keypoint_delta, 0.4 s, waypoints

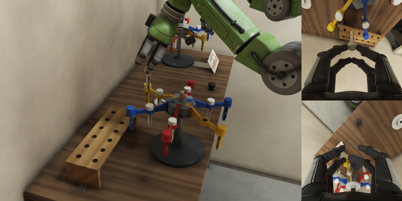R 275 412 1244, 0 100 0, -86 0 -51, 29, tips 18 -23 146, 18 23 146, -18 23 146, -18 -23 147. L -8 364 784, -43 90 4, -8 1 -100, 17, tips 18 17 146, 18 -16 146, -18 -6 143, -18 6 143. Base. Camera 647, 2 52 85, 100 -3 0

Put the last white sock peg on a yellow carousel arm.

R499500500496501498504501503t500500500i500500500m500500500r500500500 L572498427519502579543502539t500488495i500518493m500507497r500492496 B500500500
